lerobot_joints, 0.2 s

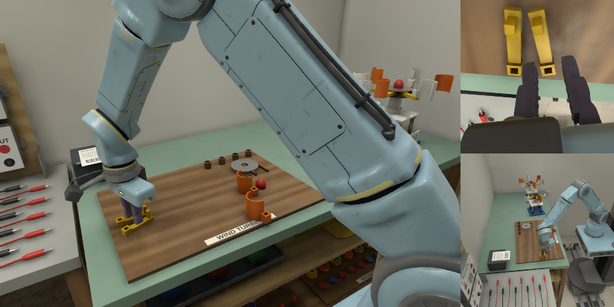R joints -30 38 -5 102 -8 47 80, 523 232 48, 0 0 -100, -94 -35 0, 23. Torso joints 504. Base. Camera -38 291 417, 80 -43 -42, -48 -87 -3
{"j1.pos": -30.3, "j2.pos": 37.9, "j3.pos": -5.2, "j4.pos": 102.0, "j5.pos": -7.6, "j6.pos": 46.7, "j7.pos": 80.1, "grip.pos": 32, "t1.pos": 504.0, "forward.pos": 0.0, "left.pos": 0.0, "turn_left.pos": 0.0}

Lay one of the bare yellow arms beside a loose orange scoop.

{"j1.pos": -29.9, "j2.pos": 39.5, "j3.pos": -5.2, "j4.pos": 102.8, "j5.pos": -7.0, "j6.pos": 44.0, "j7.pos": 80.1, "grip.pos": 32, "t1.pos": 504.1, "forward.pos": 0.0, "left.pos": -0.2, "turn_left.pos": 0.0}
